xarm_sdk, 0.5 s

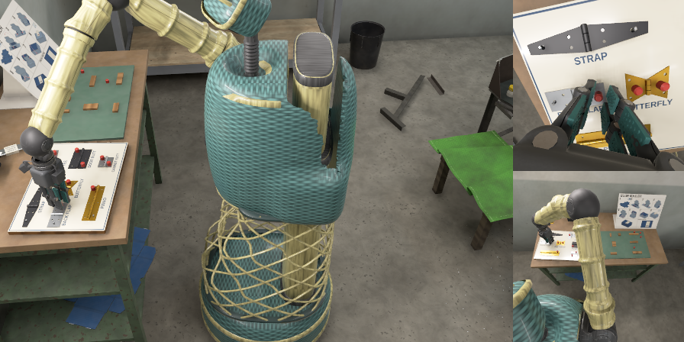R 638 228 49, -1 0 -100, -39 -92 1, 20. Base. Camera -41 1354 1208, 4 -74 -67, -100 -5 0
arm.set_servo_cartesian([638.0, 227.9, 48.8, 179.7, 0.3, -23.0])
arm.set_gripper_position(154)
base.move(0.0, 0.0, 0.0)

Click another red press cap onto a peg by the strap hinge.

arm.set_servo_cartesian([638.4, 220.9, 65.1, 179.6, 0.2, -23.0])
arm.set_gripper_position(185)
